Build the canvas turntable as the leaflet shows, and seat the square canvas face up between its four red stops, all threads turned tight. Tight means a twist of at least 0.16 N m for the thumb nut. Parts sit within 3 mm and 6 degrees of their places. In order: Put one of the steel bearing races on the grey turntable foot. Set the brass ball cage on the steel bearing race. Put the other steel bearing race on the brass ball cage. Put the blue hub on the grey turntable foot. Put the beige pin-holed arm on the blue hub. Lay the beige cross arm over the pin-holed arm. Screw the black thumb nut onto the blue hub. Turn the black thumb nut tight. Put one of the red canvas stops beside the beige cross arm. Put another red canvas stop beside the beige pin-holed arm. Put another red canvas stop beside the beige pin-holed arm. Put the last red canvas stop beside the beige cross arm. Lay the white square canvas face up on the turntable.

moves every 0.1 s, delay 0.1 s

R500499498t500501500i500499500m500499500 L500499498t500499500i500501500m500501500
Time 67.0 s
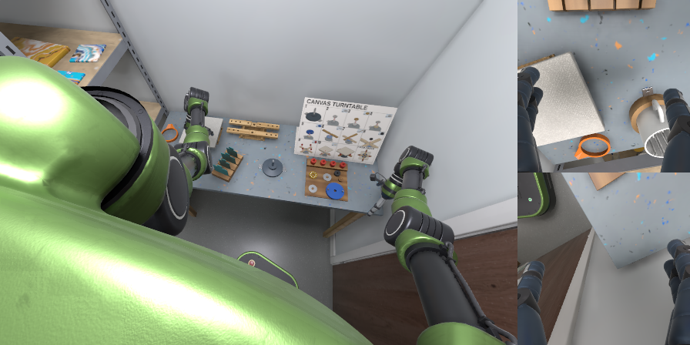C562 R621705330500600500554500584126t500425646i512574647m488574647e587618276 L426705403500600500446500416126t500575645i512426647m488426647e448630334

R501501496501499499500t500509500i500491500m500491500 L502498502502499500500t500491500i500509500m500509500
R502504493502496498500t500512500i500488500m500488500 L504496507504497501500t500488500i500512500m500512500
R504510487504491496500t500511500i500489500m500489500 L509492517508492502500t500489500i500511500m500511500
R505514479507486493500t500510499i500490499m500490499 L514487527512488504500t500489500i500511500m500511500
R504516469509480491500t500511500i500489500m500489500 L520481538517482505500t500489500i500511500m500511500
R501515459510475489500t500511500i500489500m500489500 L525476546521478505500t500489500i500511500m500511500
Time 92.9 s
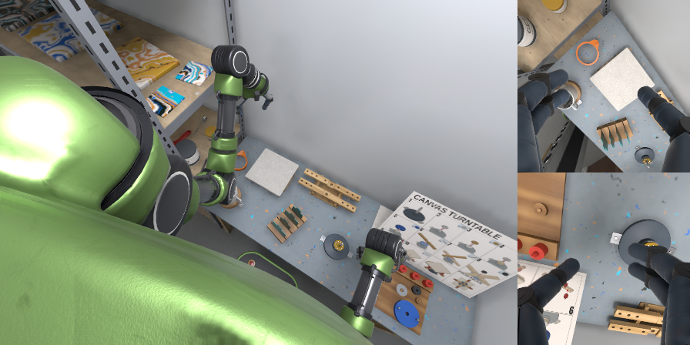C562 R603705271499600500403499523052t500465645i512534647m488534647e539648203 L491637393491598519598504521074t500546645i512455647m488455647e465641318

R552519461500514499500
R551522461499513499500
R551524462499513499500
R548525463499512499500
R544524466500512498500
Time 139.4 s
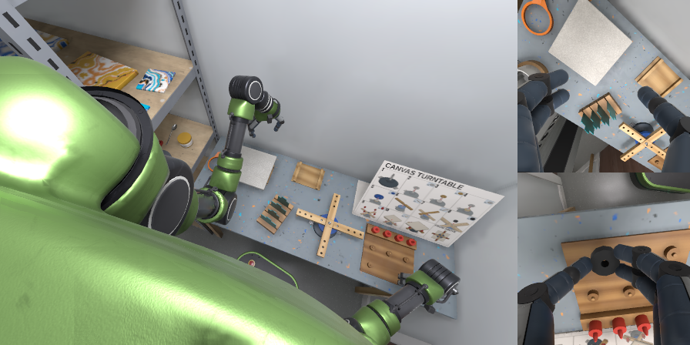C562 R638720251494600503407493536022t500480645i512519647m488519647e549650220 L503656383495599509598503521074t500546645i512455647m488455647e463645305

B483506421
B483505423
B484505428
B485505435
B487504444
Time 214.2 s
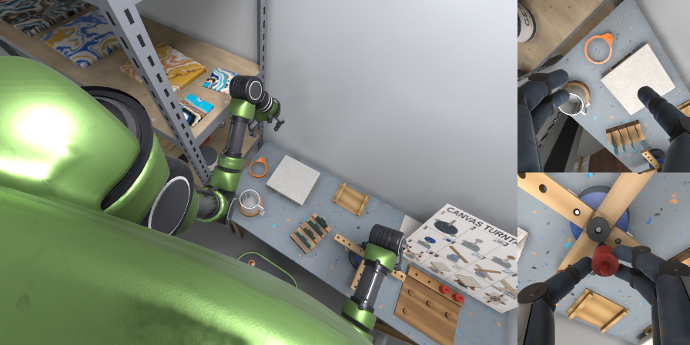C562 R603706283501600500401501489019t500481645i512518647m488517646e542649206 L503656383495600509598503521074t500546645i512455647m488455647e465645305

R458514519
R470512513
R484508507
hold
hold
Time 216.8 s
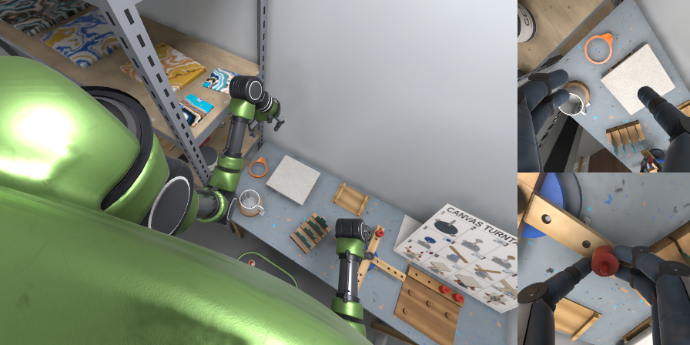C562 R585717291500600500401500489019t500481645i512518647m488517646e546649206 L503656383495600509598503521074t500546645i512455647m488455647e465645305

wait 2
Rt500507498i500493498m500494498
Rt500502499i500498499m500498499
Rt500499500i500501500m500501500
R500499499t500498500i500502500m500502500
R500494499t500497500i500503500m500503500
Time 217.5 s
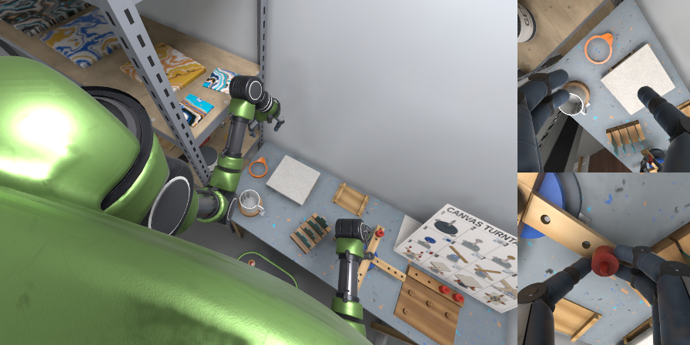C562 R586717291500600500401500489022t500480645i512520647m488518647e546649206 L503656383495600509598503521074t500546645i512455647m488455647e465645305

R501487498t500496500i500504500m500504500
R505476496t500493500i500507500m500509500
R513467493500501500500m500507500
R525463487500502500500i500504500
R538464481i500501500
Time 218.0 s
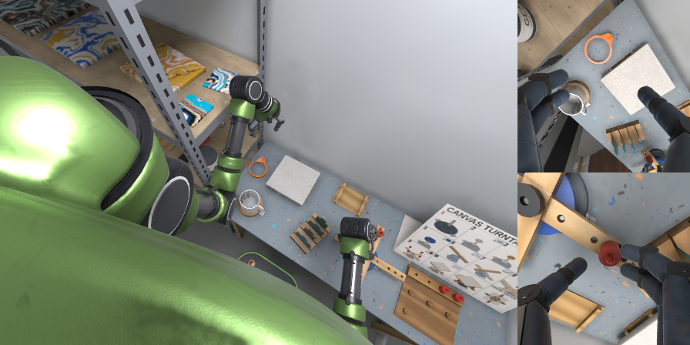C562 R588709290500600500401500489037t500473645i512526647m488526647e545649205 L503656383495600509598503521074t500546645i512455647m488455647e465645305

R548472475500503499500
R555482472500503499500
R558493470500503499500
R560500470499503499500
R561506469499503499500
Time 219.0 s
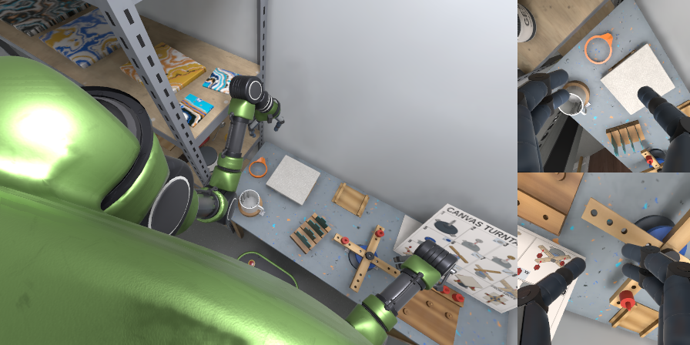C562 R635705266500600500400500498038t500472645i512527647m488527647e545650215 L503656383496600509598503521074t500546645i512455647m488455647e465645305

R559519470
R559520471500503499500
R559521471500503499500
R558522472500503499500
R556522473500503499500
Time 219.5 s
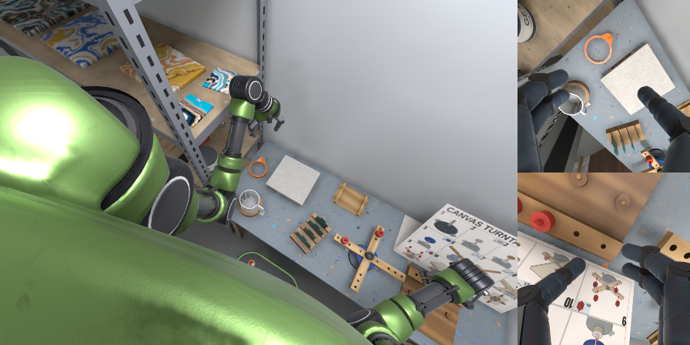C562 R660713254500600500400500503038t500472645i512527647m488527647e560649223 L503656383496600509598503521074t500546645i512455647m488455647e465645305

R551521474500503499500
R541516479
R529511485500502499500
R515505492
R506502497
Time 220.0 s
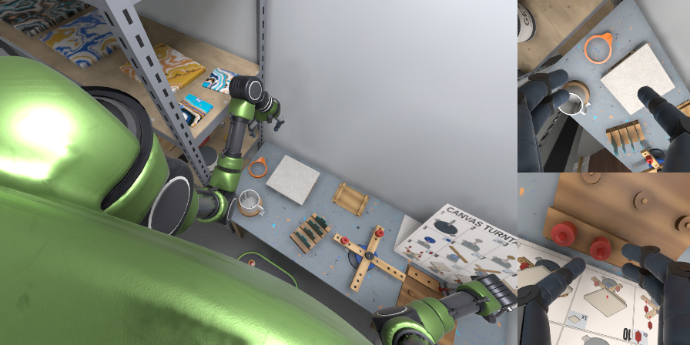C562 R678721245500600500400500506038t500472645i512527647m488527647e578645226 L503656383495599509598503521074t500546645i512455647m488455647e464645305

hold
R499499500
hold
hold
hold
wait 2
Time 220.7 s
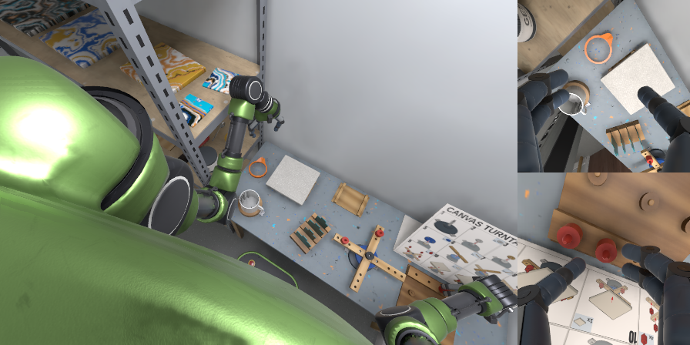C562 R679721245500600500400500506038t500472645i512527647m488527647e580644226 L503656383495599509598503521074t500546645i512455647m488455647e465645305

R498499500
hold
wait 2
R500500500500498500500
R500503500500496500500
R500508500500494500500
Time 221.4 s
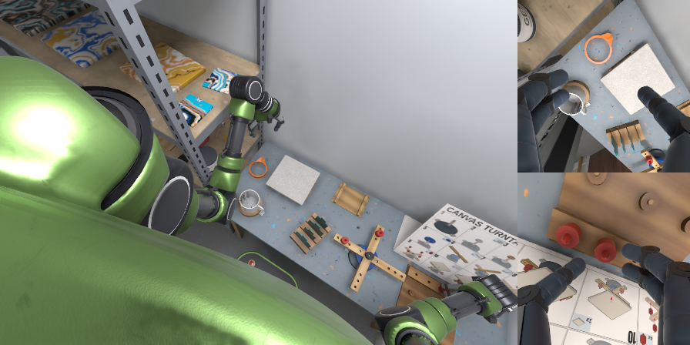C562 R679721245500600500400500505038t500472645i512527647m488527647e580644226 L503656383495599509598503521074t500546645i512455647m488455647e465645305

R499514500500493501500
R499517500
R499518500500497500500
R499514500
R499510500
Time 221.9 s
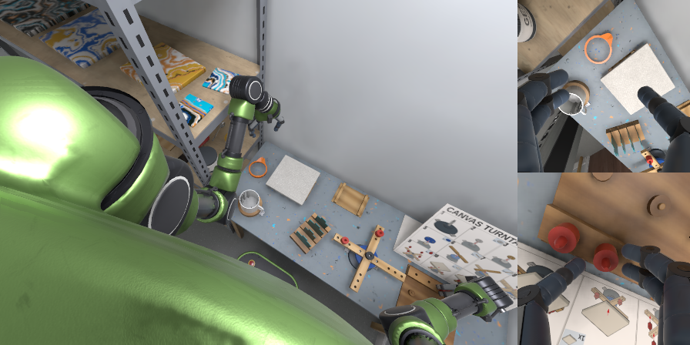C562 R679728245500600500400499498038t500472645i512527647m488527647e582643226 L503656383495599509598503521074t500546645i512455647m488455647e465645305

hold
hold
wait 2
R499499499500499500500t500505500i500494500m500495500
hold
Rm500495500
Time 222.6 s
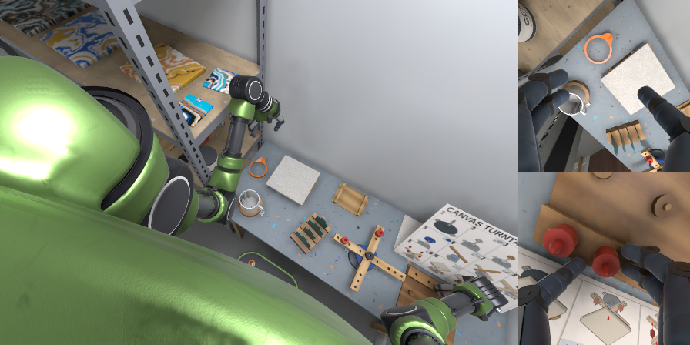C562 R679730245500600500400500498037t500472645i512526647m488526647e583643226 L503656383495599509598503521074t500546645i512455647m488455647e465645305

Rt500505500i500494500m500495500
Rt500505500i500494500m500495500
Ri500494500m500495500
Rt500505500i500499500m500495500
Rt500502499i500497499m500498499
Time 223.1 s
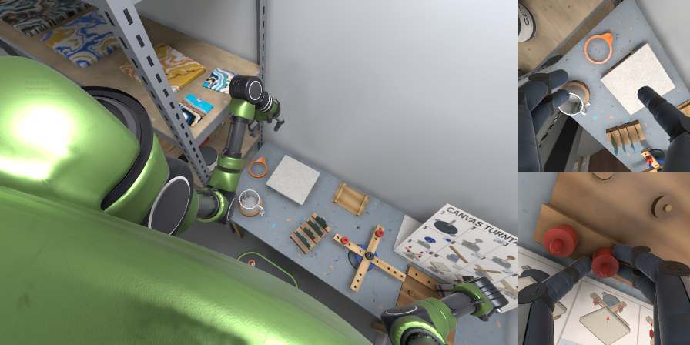C562 R679729245500600500400500497022t500480646i512518647m488519647e583643226 L503656383495599509598503521074t500546645i512455647m488455647e465645305

R499497500t500505498i500495498m500496498
R499494500t500508497i500492497m500494497
R499488500t500506498i500494498m500495498
R499483500t500506498i500494498
R498479500t500507498
R494477501m500495499
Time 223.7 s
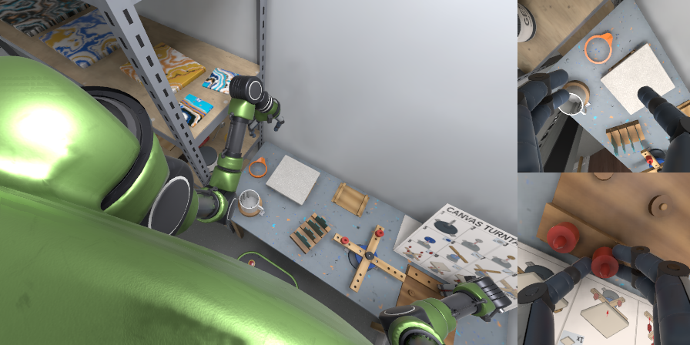C562 R679727245500600500400500497021t500480645i512517647m488518646e581644226 L503656383495599509598503521074t500546645i512455647m488455647e465645305

R484477504501501500500
R472477507501502500500
R459478511
R449479514500502500500t500508497i500493498m500494498
R442481516500503500500t500509497i500492498m500493498
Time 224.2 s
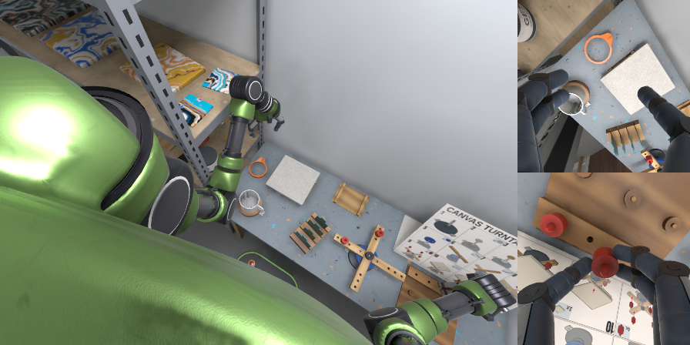C562 R672717248500600501400500499020t500481645i512517647m488518647e571647224 L503656383495599509598503521074t500546645i512455647m488455647e464645305

R439483518500503501500
R439486518500503501500
R440488518500503501500i500492497
R442493516500503501500
R447498515500503501500
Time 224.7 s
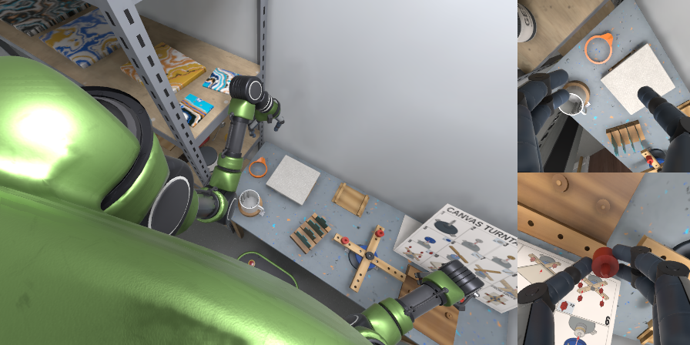C562 R647710255500600500400500503020t500481645i512517647m488518647e551650219 L503656383495600509598503521074t500546645i512455647m488455647e465645305

R458502511
R470504508501502500500
R484503504
hold
hold
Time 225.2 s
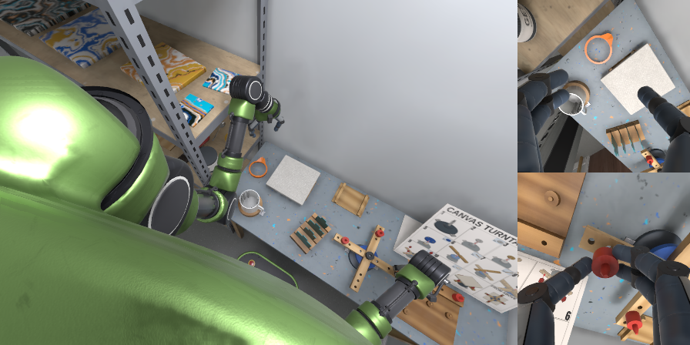C562 R631711260500600501400500506020t500481645i512517647m488518647e541649213 L503656383495600509598503521074t500546645i512455647m488455647e465645305

hold
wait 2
R499500499
R498501498
R498502498
R498504498
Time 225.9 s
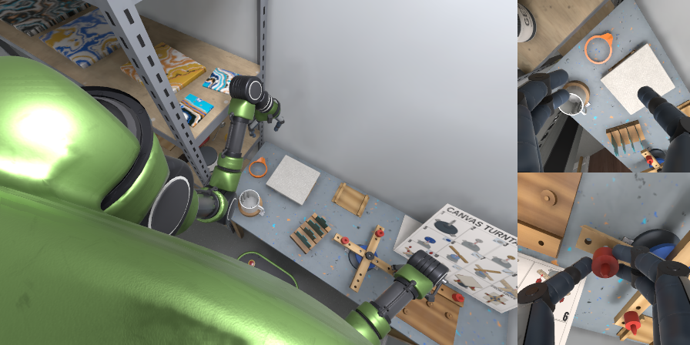C562 R630711260500600501400500506020t500481645i512517647m488518647e541649213 L503656383495600509598503521074t500546645i512455647m488455647e465645305

R498505499
R499506499
R499506499
R500506499
R500506499
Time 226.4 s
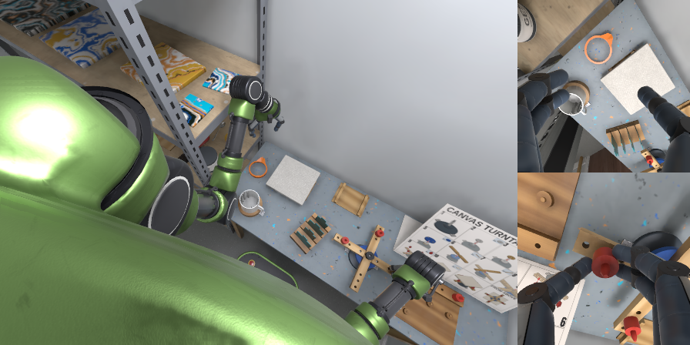C562 R630713260500600501400500506020t500481645i512517647m488518647e541649213 L503656383495600509598503521074t500546645i512455647m488455647e465645305

R500506499
R499506499
R499506499
R499505499
R499504499
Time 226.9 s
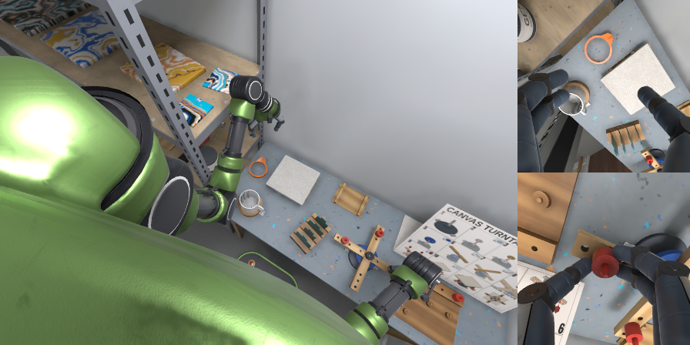C562 R630716260500600501400500506020t500481645i512517647m488518647e541649213 L503656383495600509598503521074t500546645i512455647m488455647e465645305

R500503499
hold
hold
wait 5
R500500499500499500500t500504499i500496499m500496499
Rt500499500i500499500m500499500
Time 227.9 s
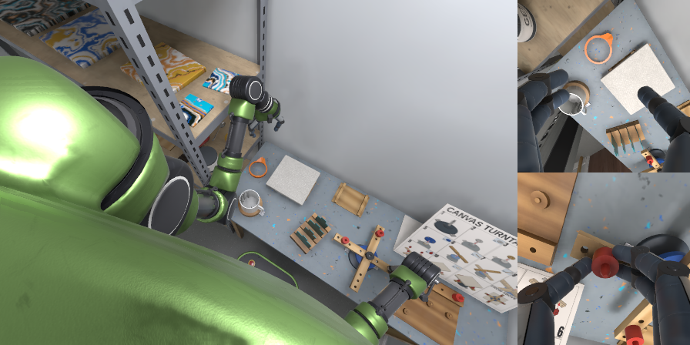C562 R630717260500600501400500506020t500481645i512517647m488518647e541649213 L503656383495600509598503521074t500546645i512455647m488455647e465645305

Rt500498500i500502500m500502500
R500499499t500498500i500503500m500503500
R500495499t500497500i500504500m500504500
R500488498500501500500t500493500i500508500m500508500
R504476497t500494500m500506500
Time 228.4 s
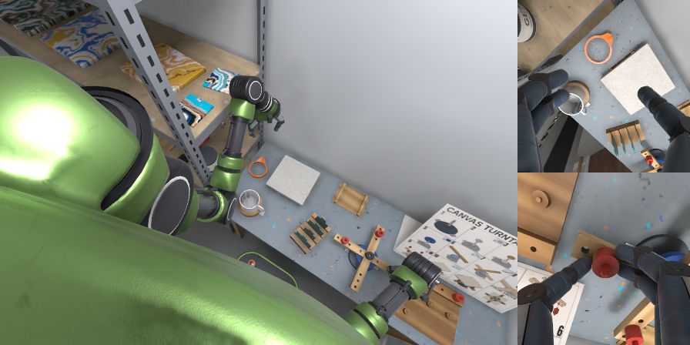C562 R630717260500600501400500505027t500477645i512521647m488522647e541649213 L503656383495600509598503521074t500546645i512455647m488455647e465645305

R510466495500502500500
R522461491500504500500
R533463487500506500500
R545474483500508500500
R553487480499509500500
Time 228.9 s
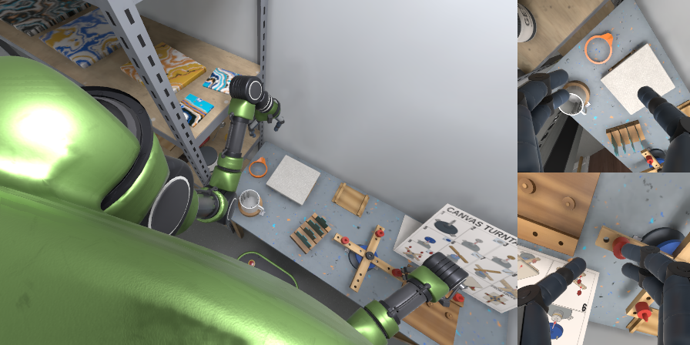C562 R638703257500600501401500511038t500472645i512527647m488527647e544650215 L503656383496600509598503521074t500546645i512455647m488455647e465645305

R557501478499509500500
R559511477499510500500
R559518477500510500500
R558523477500510500500
R556527478500509499500
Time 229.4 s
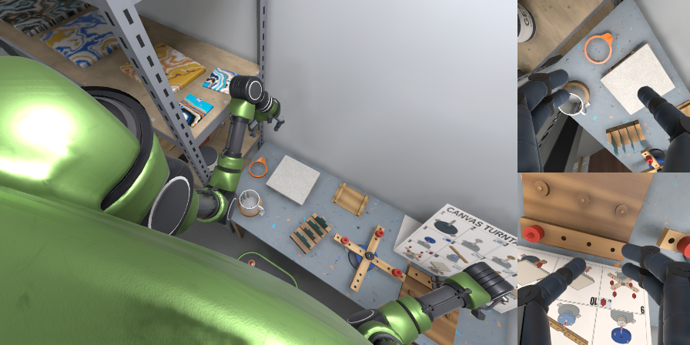C562 R662705248499600501403499525038t500472645i512527647m488527647e562649223 L503656383495600509598503521074t500546645i512455647m488455647e465645305

R554529479499509499500
R551530481499509499500
R547528482499508499500
R537523486500506499500
R526516490500504499500
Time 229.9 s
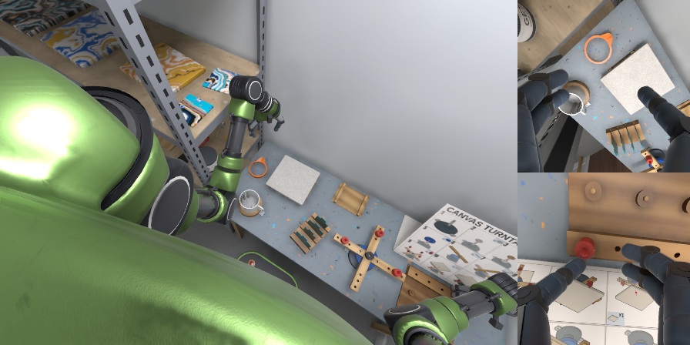C562 R684718240499600500407499537038t500472645i512527647m488527647e584642227 L503656383495600509598503521074t500546645i512455647m488455647e465645305

R513508494
hold
R500500499500501499500
hold
hold
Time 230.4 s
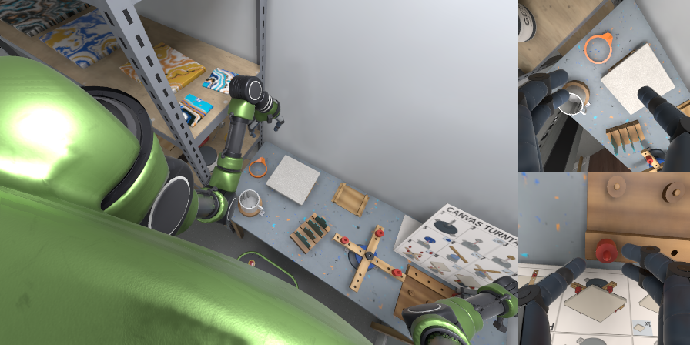C562 R690721238499600500408499540038t500472645i512527647m488527647e593638227 L503656383495599509598503521074t500546645i512455647m488455647e465645305

R499499500
R499500500
R499503500
R499508501
R499513501
R499516502
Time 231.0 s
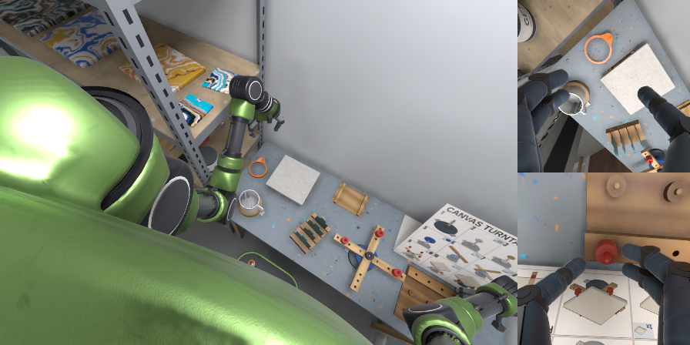C562 R690723238500600500408500540038t500472645i512527647m488527647e594638228 L503656383495599509598503521074t500546645i512455647m488455647e465645305

R499516501
R499513501500500499500
R498509500
R498505499
R499501499
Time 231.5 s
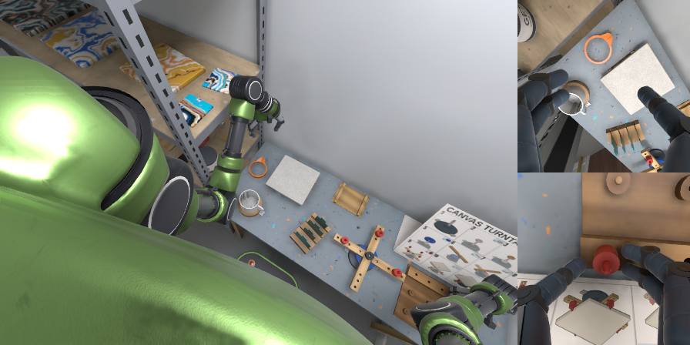C562 R689729238500600500408500540038t500472645i512527647m488527647e597636229 L503656383495599509598503521074t500546645i512455647m488455647e464645305

hold
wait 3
R498498500
hold
R498498500
hold
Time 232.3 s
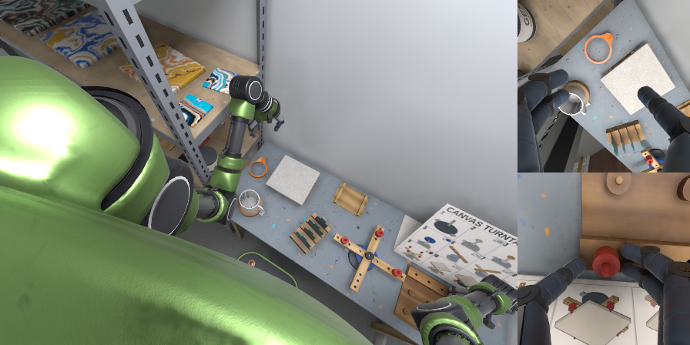C562 R689730238500600500408500540038t500472645i512527647m488527647e597636229 L503656383495599509598503521074t500546645i512455647m488455647e464645305

hold
Rt500504500i500494500m500495500
hold
Rt500504500m500495500
Rt500504500i500494500m500495500
Rt500504500i500494500m500495500
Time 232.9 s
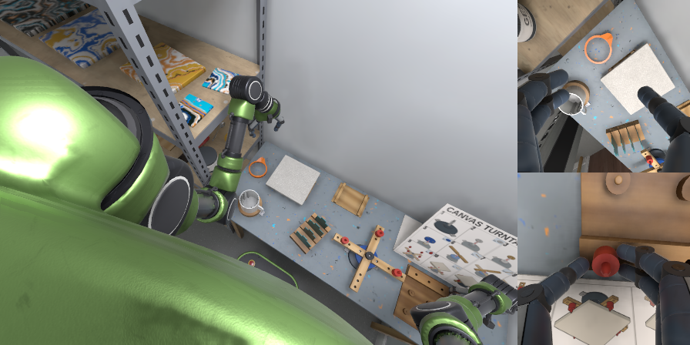C562 R689730238500600500408500540029t500476645i512522647m488522647e597636229 L503656383495599509598503521074t500546645i512455647m488455647e465645305

Rt500504500i500494500m500495500
Rt500504501i500497500m500495500
R499498500t500499500i500500499m500498500
R499496500t500503499i500496498m500497499
R499492500t500507497i500493497m500495498
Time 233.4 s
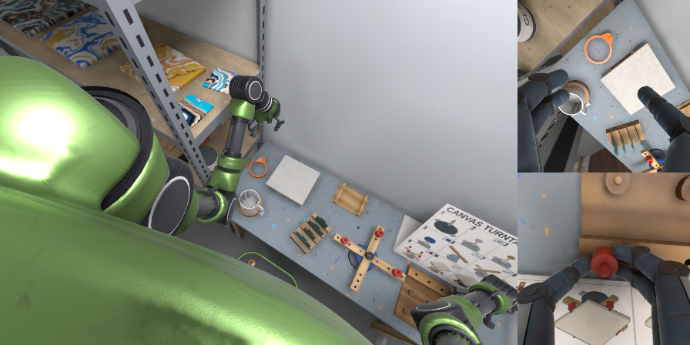C562 R690729238500600500408500540023t500479646i512518647m488518647e597636229 L503656383495599509598503521074t500546645i512455647m488455647e465645305

R499486500i500493498
R498480500
R494477500m500495498
R487476501
R472478503
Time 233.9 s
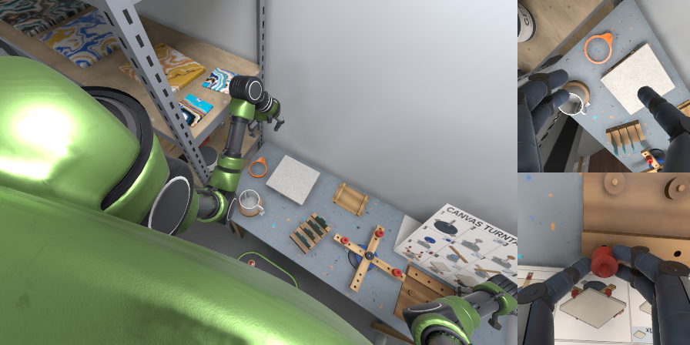C562 R689723239500600500408500540020t500480645i512517646m488517647e593638228 L503656383495599509598503521074t500546645i512455647m488455647e464645305

R457481506
R442485507t500508497i500493498m500494498
R434487509t500509497i500492498
R430488509m500493498
R429489510
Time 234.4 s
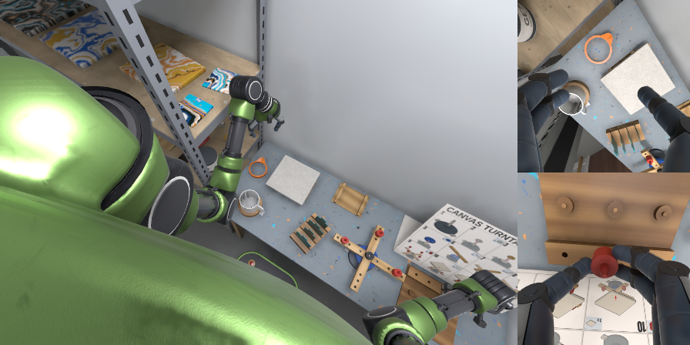C562 R669716242501600500408501540020t500480645i512517647m488517646e573646225 L503656383495599509598503521074t500546645i512455647m488455647e465645305

R429490509
R429491510
R429491509
R428492509
R429492509
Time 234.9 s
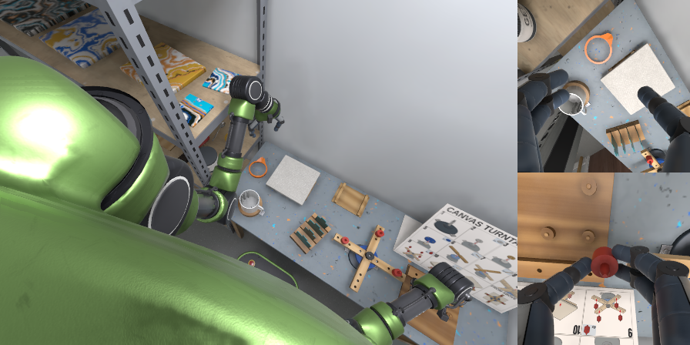C562 R640711246501600500408501540020t500480645i512517647m488517647e547650217 L503656383495599509598503521074t500546645i512455647m488455647e465645305

R429493509501500501500
R429495509
R429497509
R432501509
R437503509
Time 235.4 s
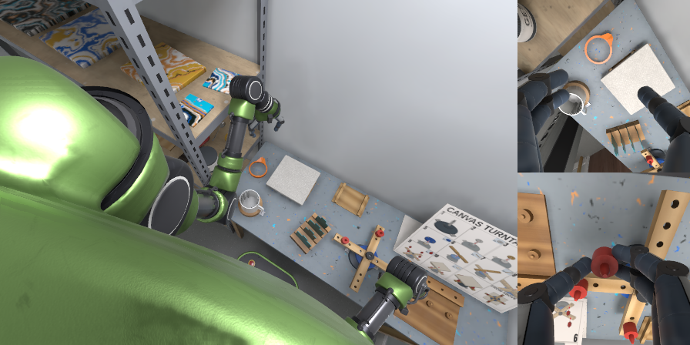C562 R610709251501600500408501540020t500480645i512517647m488517647e530646202 L503656383495600509598503521074t500546645i512455647m488455647e465645305

R449505507
R463505504
R479504502
hold
Rt500505498i500494498m500495498
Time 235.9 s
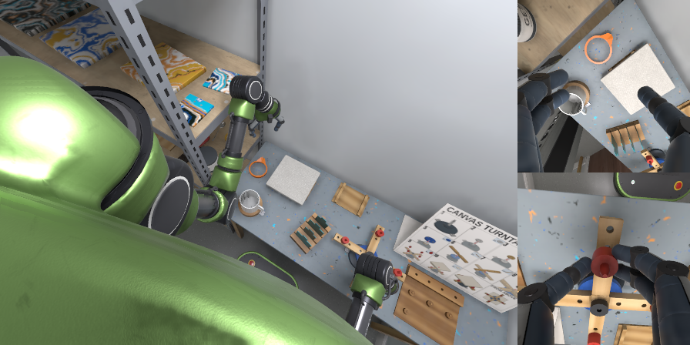C562 R592711254501600500408500540020t500480645i512517647m488517647e530643188 L503656383495600509598503521074t500546645i512455647m488455647e465645305

hold
hold
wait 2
R500501499
hold
hold
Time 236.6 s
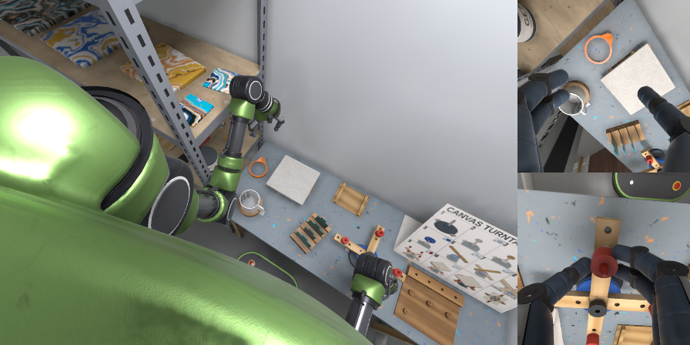C562 R592711254500600501408500540020t500480645i512517647m488517646e530643188 L503656383495600509598503521074t500546645i512455647m488455647e465645305

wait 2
R499500499
R499501499
R498503499
R499505499
R499506500
R499506500
